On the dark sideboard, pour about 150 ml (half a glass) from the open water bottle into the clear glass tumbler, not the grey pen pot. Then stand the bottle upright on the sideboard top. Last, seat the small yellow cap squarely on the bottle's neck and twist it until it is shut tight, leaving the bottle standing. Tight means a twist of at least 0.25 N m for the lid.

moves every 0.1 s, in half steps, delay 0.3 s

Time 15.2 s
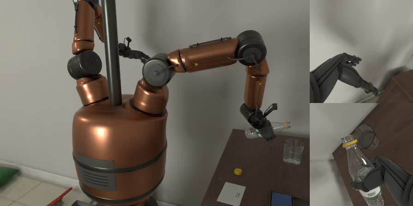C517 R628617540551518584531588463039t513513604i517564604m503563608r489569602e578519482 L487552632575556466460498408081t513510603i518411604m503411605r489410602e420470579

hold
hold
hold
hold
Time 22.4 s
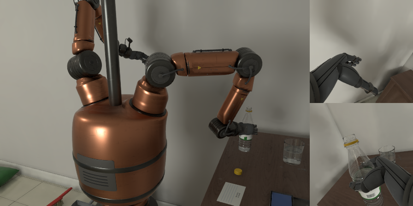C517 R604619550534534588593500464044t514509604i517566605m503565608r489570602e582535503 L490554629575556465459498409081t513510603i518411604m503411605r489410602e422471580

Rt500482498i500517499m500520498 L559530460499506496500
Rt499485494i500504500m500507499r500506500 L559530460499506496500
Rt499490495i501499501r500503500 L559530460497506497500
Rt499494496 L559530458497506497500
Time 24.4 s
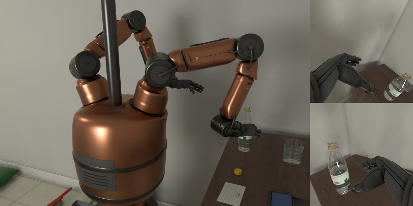C517 R593614522515563576599487491058t513505605i518575606m503576605r489576602e580519496 L554586586573542446441498419081t513510603i518411604m503411605r489410602e475499583

R482494466469478497500t500509500i500498500m500498500 L558528460499506496500
R482498466468480495500t500502500m500499500 L558530460499506496500
R481502467468480495500t500497500i500499500 L557532458497504497500
R481504467469478497500 L557534458497504497500
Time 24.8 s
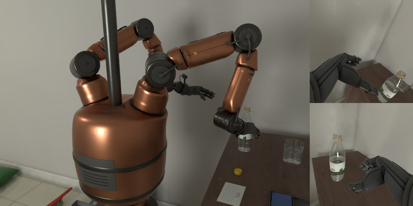C517 R589614514506579561598484511050t513510605i518572605m503572605r489572602e577511496 L566592577572539443438499421081t513510603i518411604m503411605r489410602e484508579

R482508466469478497500t500497500 L556536461499504496500
R481512469469478497500 L552540463499506496500
R483518472469478497500 L543546466499504496500
R484524476468478495500 L530546473499502496500
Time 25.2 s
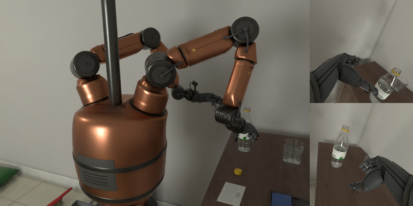C517 R585615506501591541594486530052t513507605i518571605m503572605r489572602e576507498 L579600568571536440435499424081t513510603i518411604m503411605r489410602e491519574

R488530479468478495500 L521534481
R488532481469480497500 L511520489
R489530483469480497500 L505510496
R490528487473482498500
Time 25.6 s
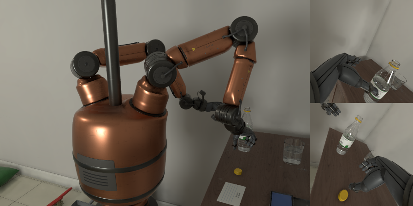C517 R582621500499598519588492548052t513507605i518571605m503572605r489572602e577509502 L586609562570534438434500425081t513510603i518411604m503411605r489410602e495531570

R491524488484490498500
R492520490493496498500
R495510493
hold
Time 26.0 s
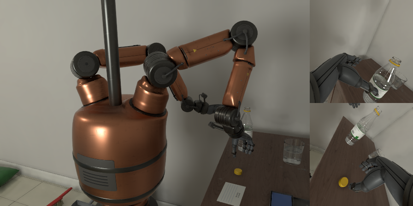C517 R580627496500600501581500559052t513507605i518571605m503572605r489572602e578513506 L587610562570534438434500425081t513510603i518411604m503411605r489410602e496533570

R500500500
hold
Rt500501500i500499500r500498500 L501500497
R500502500t500506500i500497500m500498500 L505504490
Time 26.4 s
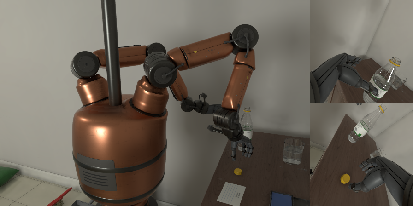C517 R579629495500600500581500559052t513507605i518571605m503572605r489572602e579515506 L587610562570534438434500425081t513510603i518411604m503411605r489410602e496533570

R497506499t500501500i500499500m500499500 L510508481
R497514499t500506500i500496500m500497500e506518509 L519516467500502500500
R497520499t500499500i500501500m500499500 L529522452
R497524499i500501500 L537528447
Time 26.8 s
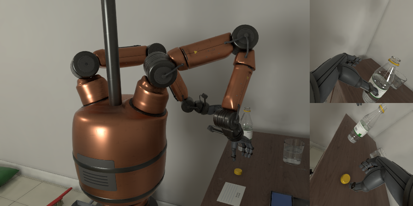C517 R579629495500600500581500559047t513510605i518569605m503571605r489570602e579516506 L588611560570534438434500425081t513510603i518411604m503411605r489410602e496534568

R497524499 L542526447
R496526500 L540522454
R497526499 L536518465t500496501i500505501m500505500r500505500
R499524498 L527514476
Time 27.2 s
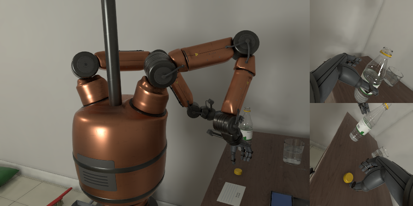C517 R579634495500600500581500559047t513510605i518570605m503569605r489570602e580522507 L595616549570534437433500426081t513510603i518411604m503411605r489410602e500543560

R498520501 L519508482i500506501m500505500r500505500
R500514500 L512504487t500494500i500505500m500505500r500505500
R500508500 L508502493t500494500i500505500m500505500r500505500
R500504500 Lt500495500i500498500m500505500r500505500
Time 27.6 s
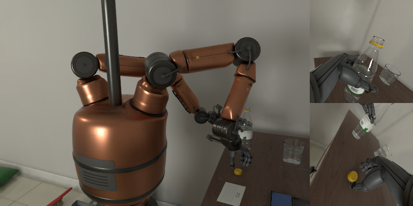C517 R578639495500600500581500559048t513510605i518570605m503569605r489570602e581528507 L602620543570534437433500426078t513507604i518416605m503415605r490415602e500550555

Lt500495500m500505500r500505500
L500500500t500495500i500497500m500505500r500505500
Lt500495500m500505500r500505500
Lt500495500m500505500r499500500
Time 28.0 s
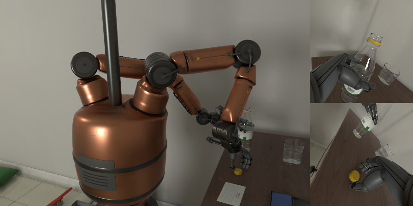C517 R578641495500600500581500559048t513510605i518570605m503569605r489570602e582529506 L603620542570534437433500426068t513500604i518417605m503421605r490421602e500552554

Lt500495500m500505500r500499500
Lt500495500m500505500
R497500499 Lt500495500m499500500
R498504501498498501500 Lt500492500i500504501m500502500r500501500
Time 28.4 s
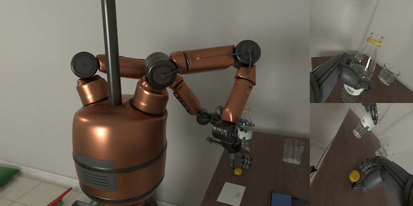C517 R579641495500600500581500559048t513510605i518570605m503569605r489570602e582529506 L603620542570534437433500426060t513494604i518416605m504427605r489423602e500552554

R498510501 Lt501482498i500511502m500506499r500503500
R498510501 Lt501474495i499517501m501510498r500504500
R498510501 Li500514501m500510498r500505500
R498510501 Lt501475495i500511500m500513498r500506500
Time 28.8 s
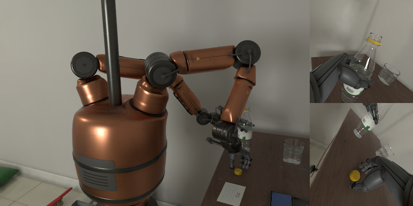C517 R578642495500600499580501559048t513510605i518570605m503570605r489570602e582530507 L603620542570534437433500426054t513490604i518419606m503427605r490423602e500552554

R498510501 Lt501476495m500513498r500506500
R498510501 Lr500506500
R500510500
R500500500
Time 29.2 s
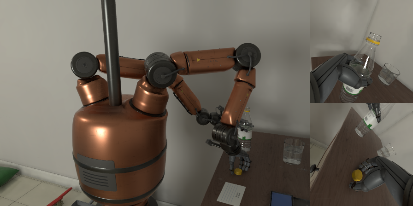C517 R578644495500600499580501559048t513510605i518570605m503569605r489570602e582532507 L603620542570534437433500426045t513486604i517427606m503429605r489425602e500552554

hold
hold
hold
hold
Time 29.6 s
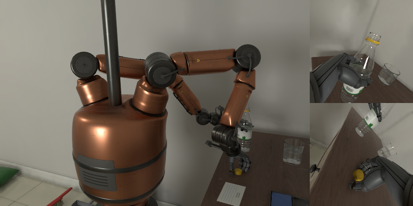C517 R578645495500600500580500559047t513510605i518570605m503569605r489570602e582533507 L603620542570534437433500426045t514486604i517428606m503429605r489426602e500552554

hold
Rt500501500i500499500m500499500r500499500
R499498498t500503500i500498500r500498500
Rt500508499i500496500m500498500r500494500
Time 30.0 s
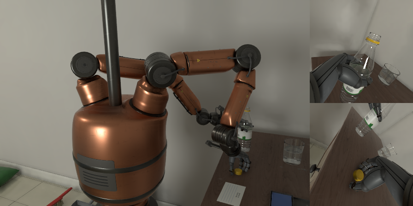C517 R578645495500600499580500559048t513510605i518570605m503569605r489570602e582533507 L603620542570534437433500426045t514486604i517428606m503429605r489426602e500552554

Rt500510499i500494500m500497500r500494500
R500498500t500510499i500494500m500496500r500494500 Lt499477495r501506500
Rt500503500i500495500m500495500r500495500
Rt500502501i500495500m500495500r500495500
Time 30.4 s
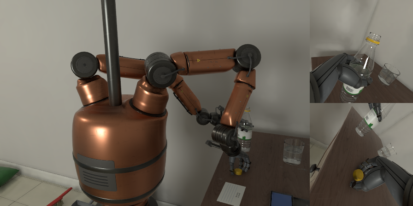C517 R578645495500600499580501559036t513518604i518565605m503567605r489565602e582533507 L603620542570534437433500426045t514486604i517428606m503429605r489426602e500552554

Rt500501501i500495500m500495500r500494500
Rt500503500i500495500m500495500r500495500
Rt500499500i500499500m500495500r500494500
Rt500502500i500499500m500500499r500497500
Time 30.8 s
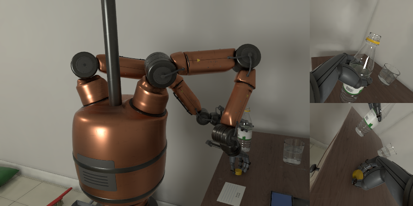C517 R578644495500600499580501559028t513520605i518560605m503562605r489559602e582532507 L603620542570534437433500426044t513486604i517428606m503429605r490426602e500552554

Rt500508498i500497499m500500499
Rt501513497i500494498m500499499
hold
Rt501509498m500497500
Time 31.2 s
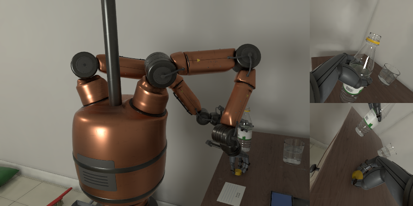C517 R578644495500600499580501559027t513520605i518559606m503560605r489554602e582532507 L603620542570534437433500426044t513486604i517428606m503429605r490426602e500552554

hold
Rm500496499
hold
hold
